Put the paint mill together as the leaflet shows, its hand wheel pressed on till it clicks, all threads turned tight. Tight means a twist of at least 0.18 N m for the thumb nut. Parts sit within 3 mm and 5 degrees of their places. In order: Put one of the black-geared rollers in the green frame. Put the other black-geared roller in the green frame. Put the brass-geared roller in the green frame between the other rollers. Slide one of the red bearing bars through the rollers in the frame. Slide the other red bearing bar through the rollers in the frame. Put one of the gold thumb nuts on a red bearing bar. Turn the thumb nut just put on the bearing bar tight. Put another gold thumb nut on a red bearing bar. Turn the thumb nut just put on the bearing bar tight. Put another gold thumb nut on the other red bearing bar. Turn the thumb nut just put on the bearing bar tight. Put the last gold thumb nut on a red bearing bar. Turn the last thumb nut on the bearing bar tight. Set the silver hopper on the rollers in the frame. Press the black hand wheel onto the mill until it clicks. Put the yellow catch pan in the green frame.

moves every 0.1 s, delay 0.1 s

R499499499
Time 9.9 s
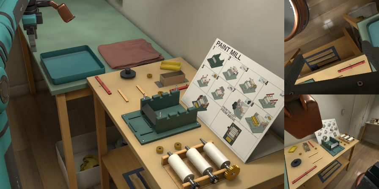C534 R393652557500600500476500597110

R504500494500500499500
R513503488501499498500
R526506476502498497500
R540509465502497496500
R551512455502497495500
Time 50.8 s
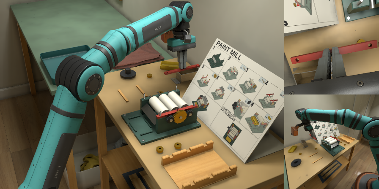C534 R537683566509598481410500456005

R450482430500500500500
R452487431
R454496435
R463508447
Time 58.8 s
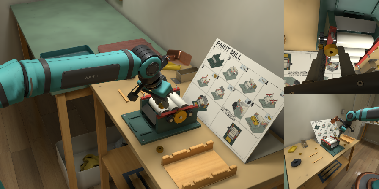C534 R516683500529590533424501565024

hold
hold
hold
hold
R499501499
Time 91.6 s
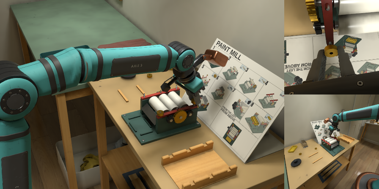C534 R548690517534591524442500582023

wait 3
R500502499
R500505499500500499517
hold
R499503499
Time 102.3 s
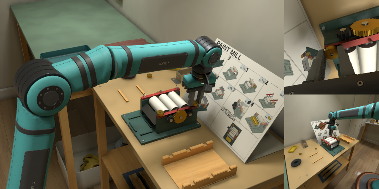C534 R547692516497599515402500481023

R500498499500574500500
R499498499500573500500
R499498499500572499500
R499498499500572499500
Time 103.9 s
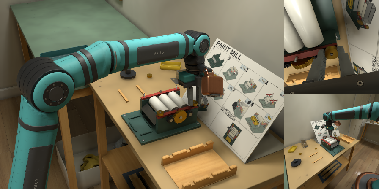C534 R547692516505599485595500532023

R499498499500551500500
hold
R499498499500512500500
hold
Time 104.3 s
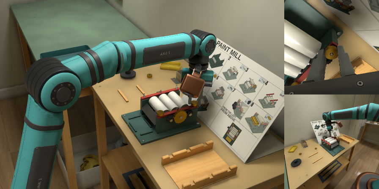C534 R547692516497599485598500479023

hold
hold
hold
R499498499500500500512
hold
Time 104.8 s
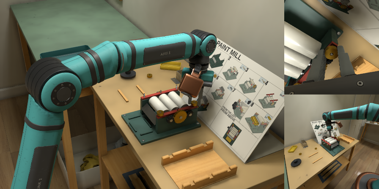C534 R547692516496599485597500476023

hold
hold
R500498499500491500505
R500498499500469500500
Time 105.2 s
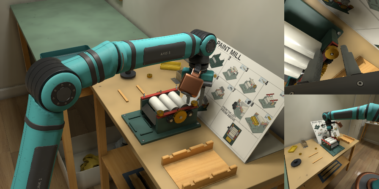C534 R547692516496599485597500476040

R500498499500446500505
R499498499500430500500
R499498499500422500505
R499498499500421499500
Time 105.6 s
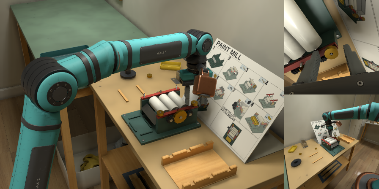C534 R547692516504599485596501527050

R500498499500421499500
R499498499500422499500
R499499499500423499500
R499498499500425499500
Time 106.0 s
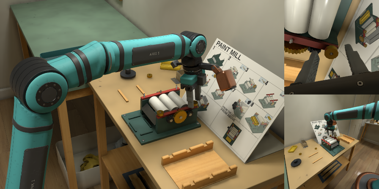C534 R547692516514599494536501593050

R500498499501427499503
R500498499501428500500
R500498499501428500500
R499499499501428500500
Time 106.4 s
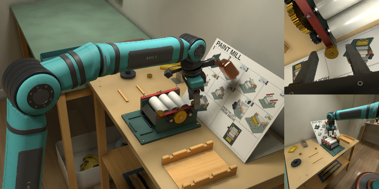C534 R547692516515599504471500596053

R499499499501428500500
R499499499501428500500
R499498499501428500500
R499498499500427500500
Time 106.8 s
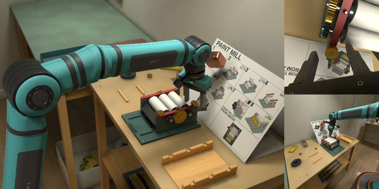C534 R547692516508599513413500550053

R499498499500426500500
R499499499500425500500
R499499499501423501500
R499499499501422501500
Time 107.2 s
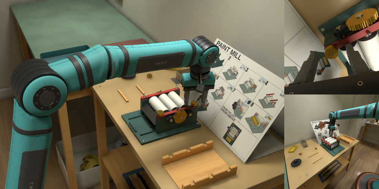C534 R547692516497599514403501476053

R499499499500421501500
R499498499500428501500
R499499499500438501460
R499498499500457501460
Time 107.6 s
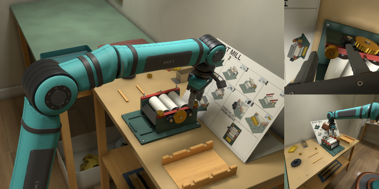C534 R547692516487599508450500414049

R499498498500475500461
hold
R499499499500498500500
R499499499500518500500
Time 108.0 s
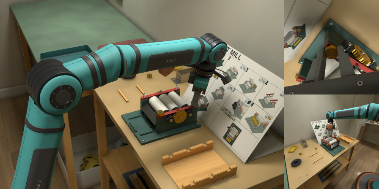C534 R547692516485599504477500403023

R499499499500543500500
R500499499500563500500
R500499499500574500500
R500499499500577500500
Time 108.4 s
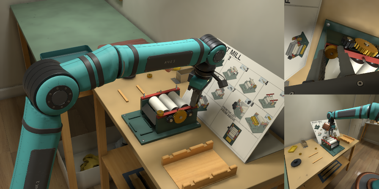C534 R547692516489599511432500426023

R500499499500577500500
R500499499500576500500
R500499499500575500500
R500499499500574500500
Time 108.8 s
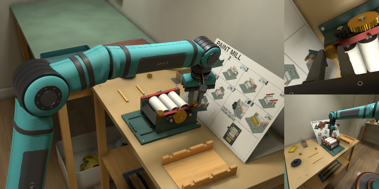C534 R547692516499599515400500497023

R500499499500574499500
R499499499500573499500
R499499499500572499500
R500499499500572499500
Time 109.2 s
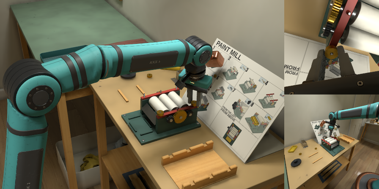C534 R547692516510599511426500567023

R499499499500572499500
R500499499500572499500
R499499499500572499500
R499499499500572500500
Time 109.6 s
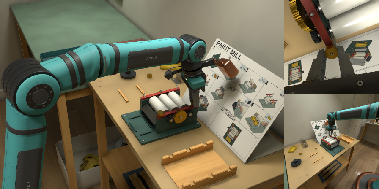C534 R547692516515599503482500598023

R499498499500573500500
R499498499500574500500
R499498499500576500500
R499498499500577500500
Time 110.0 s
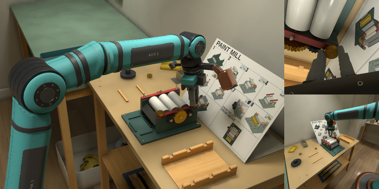C534 R547692516512599490563500578023

R499498499500579500500
R499498499500580500500
R499498499500581500500
R499498499500578500500
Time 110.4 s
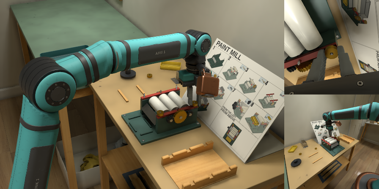C534 R547692516503599485599500517023

R499498499500559500500
hold
hold
hold
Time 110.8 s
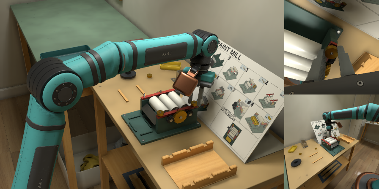C534 R547692516494599486591500459023

hold
hold
R499498499500500500512
hold
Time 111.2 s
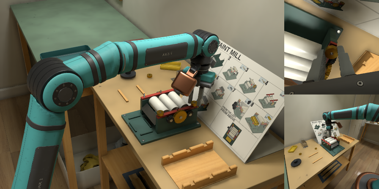C534 R547692516493599486590500457023

hold
hold
R500499499500497500505
R500499499500477500500
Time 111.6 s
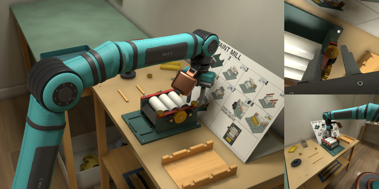C534 R547692516493599486590500457040

R500499499500454500505
R499499499500433500500
R499498499500423500505
R500498499500421499500
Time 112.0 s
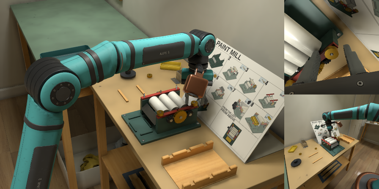C534 R547692516500599485600500500050

R500499499500421499500
R500498499500422499500
R499498499500423499500
R499498499500424499500
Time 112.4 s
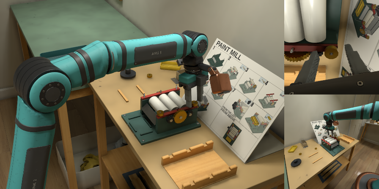C534 R547692516511599489568501573050

R499498499500426499503
R499498499501427499500
R500499499501428500500
R500499499501428500500
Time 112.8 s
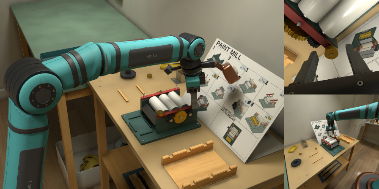C534 R547692516515599501488500599053

R500498499501429500500
R499498500501429500500
R499498499501429500500
R499499499501427500500
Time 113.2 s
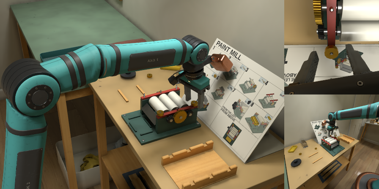C534 R547692516511599510430500571053

R499499499501426500500
R499499499501426500500
R499498499500426500500
R499498499500425500500
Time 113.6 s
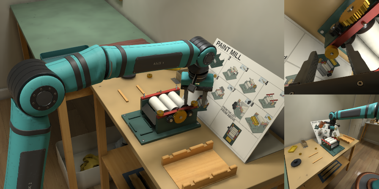C534 R547692516499599515400500494053

R499499499500424500500
R499499499500426501500
R499499498500435501500
R499498499500449501460
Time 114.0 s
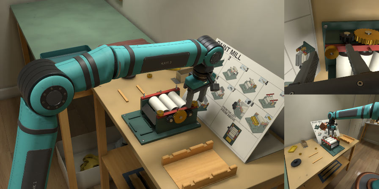C534 R547692516490599511427501432053

R499499499500468501460
R499498499500483501460
R499498499500493500472
hold
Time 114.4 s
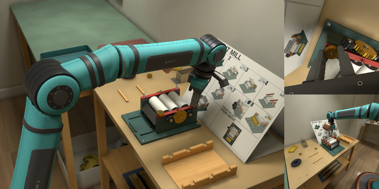C534 R547692516486599507456500410023

hold
R499498499500509500500
R499498499500531500500
R500498499500553500500
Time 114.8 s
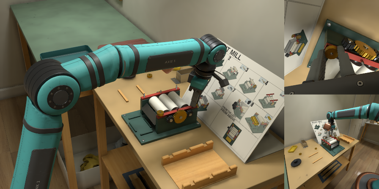C534 R547692516486599507454500411023

R500498499500569500500
R500498499500575500500
R500498499500576500500
R500498499500576500500
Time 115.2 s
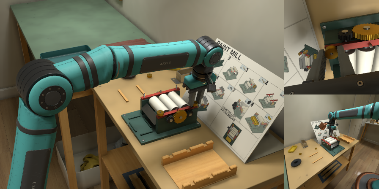C534 R547692516495599514405500469023

R500498499500574500500
R500498499500573499500
R500498499500572499500
R499498499500572499500
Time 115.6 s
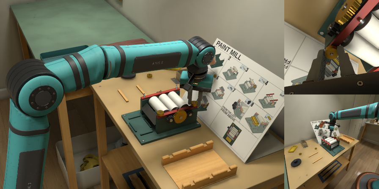C534 R547692516505599514406500535023

R499498499500572499500
R500498499500571499500
R499498499500571499500
R500498499500572499500
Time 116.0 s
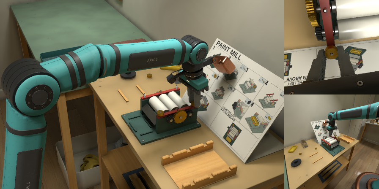C534 R547692516513599507455500589023

R500498499500573499500
R499498499500574499500
R499498499500575499500
R499498499500576499500
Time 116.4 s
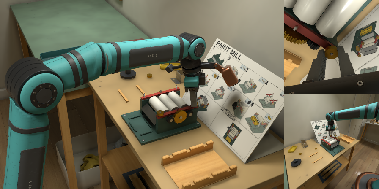C534 R547692516515599496529500596023

R499498499500578500500
R499498499500579500500
R499498499500572500500
R499498499500561500500
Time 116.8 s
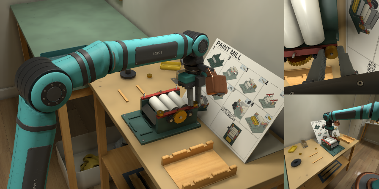C534 R547692516507599487589500545023

R499498499500542500500
hold
hold
hold
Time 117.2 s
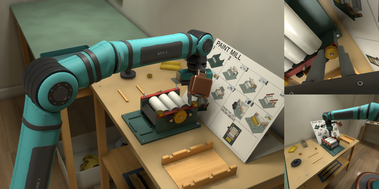C534 R547692516501599485600500503024

hold
hold
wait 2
R499498499500502500514
hold
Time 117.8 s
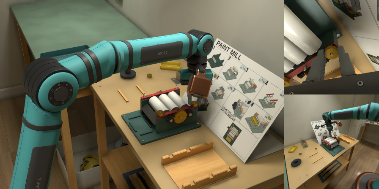C534 R547692516501599485600500502025

hold
R500499499
R500495499
R500487499
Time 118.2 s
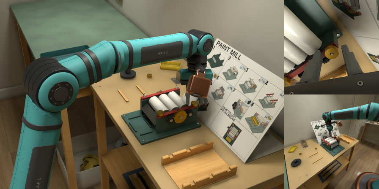C534 R547692516501599484600500501038

R498478501500496500500
R495469505501489499500
R490468512501479497503
R483476523501469495500
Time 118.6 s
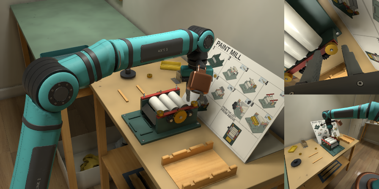C534 R547686517501599485600499506038

R477487532501462494500
R472498539501458493500
R469504542500456493500
R468508543499455492500
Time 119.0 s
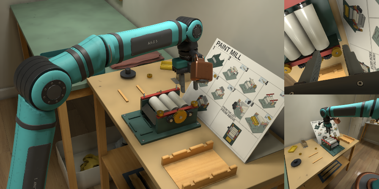C534 R540682526512599488590494543041

R468508544498455491503
R468509544497455491500
R468509544497456490500
R468509544496456490500
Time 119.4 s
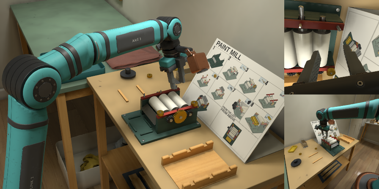C534 R531685540525597494560489579044

R468508544495456489500
R468508544494456489500
R470512543493457488500
R472521542493458488500
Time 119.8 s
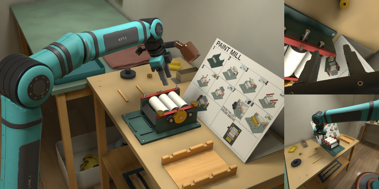C534 R523688551535594502523489597044

R479533538493462488500
R488547530494470490500
R498552521496479493500
R505549513498488496500
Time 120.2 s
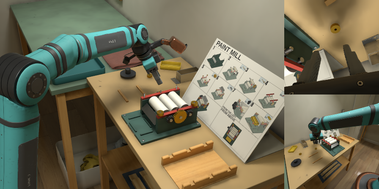C534 R516696563544589511481497598044

R509539507499494498497
R511531504500497499500
R510523502
R507514501
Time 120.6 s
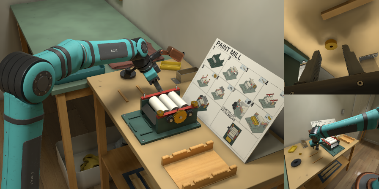C534 R518711567545588513471501596041

hold
hold
hold
hold
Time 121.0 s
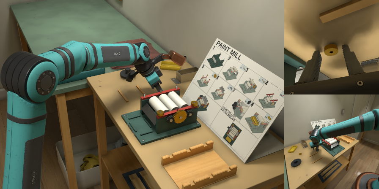C534 R520714568546588514470500595041

hold
hold
R499499499500500500460
hold
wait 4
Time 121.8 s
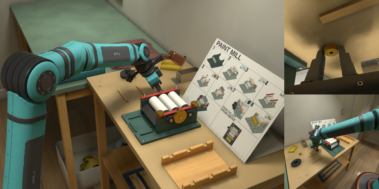C534 R519714568545588514470500595023

R499494499
R499485499
R500471498500499500500
R501456496500497500500
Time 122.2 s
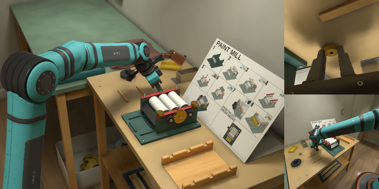C534 R519713568545588514470500595023

R505445490500493500500
R512439480500487500500
R520441468501480501500
R526445458501475501500
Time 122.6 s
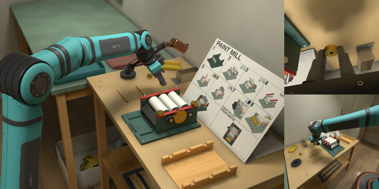C534 R521698565544588517463501593023

R529453453501472500500
R529462452501471499500
R525477459501474498500
R517496472501482499500
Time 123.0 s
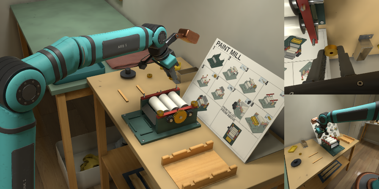C534 R530684552537588529438500579023

R509508484
hold
hold
R499501498500499500500
